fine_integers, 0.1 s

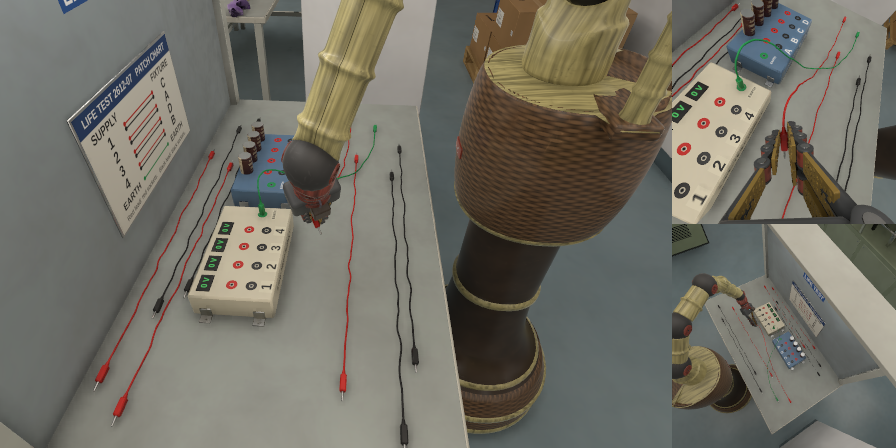R 526 212 141, 7 -54 -84, -88 -43 20, 11. Base. Camera 435 872 730, 5 -73 -68, -100 -7 0
52649,21164,14096,22858,-13446,4821,1081,0,0,0

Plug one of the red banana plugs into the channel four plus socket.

54096,20773,15110,22608,-11937,6671,0,2,2,1
